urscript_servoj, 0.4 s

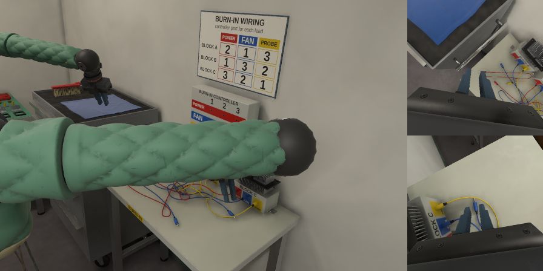R joints 94 34 -115 98 -97 96 -12, 760 -224 867, -12 -49 -86, -97 23 0, 20. L joints 125 76 -122 137 -108 88 -85, 589 406 1089, 34 24 -91, 57 -82 0, 20. Torso joints 685. Base. Camera 69 -782 1476, 64 66 -39, 74 -67 6
servoj([1.6337, 0.5966, -2.0023, 1.7150, -1.6944, 1.6820, -0.2139]) # right
rq_move(209) # right
servoj([2.1903, 1.3227, -2.1253, 2.3896, -1.8779, 1.5307, -1.4855]) # left
rq_move(209) # left
set_torso([0.685])
set_base([0.000, 0.000, 0.0000])

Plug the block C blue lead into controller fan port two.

servoj([1.6199, 0.5966, -2.0013, 1.6999, -1.6954, 1.6732, -0.2038]) # right
servoj([2.1717, 1.3262, -2.0998, 2.3897, -1.8762, 1.5390, -1.4886]) # left
set_torso([0.683])
set_base([0.000, 0.000, -0.0001])
